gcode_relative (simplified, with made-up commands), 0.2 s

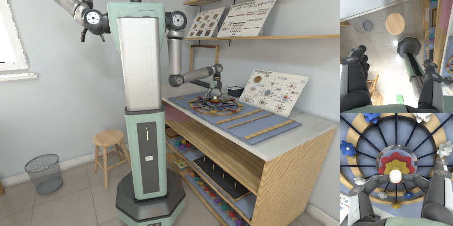R 130 -561 872, -1 1 -100, 38 93 0, 21, tips 0 -22 129, 23 88 140, 0 17 131, -23 89 140. L 411 330 1315, 0 0 -100, 0 -100 0, 126, tips 0 76 145, 23 -74 147, 0 -74 147, -23 -74 147. Base. Camera -1118 34 1308, 91 -17 -38, -19 -98 -2

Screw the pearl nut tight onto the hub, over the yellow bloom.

T1 G91 G1 X0.0 Y0.0 Z-0.6 A0.0 B0.0 C0.0 S6.3
T1 M100 (ring) 0.0 -2.1 0.6
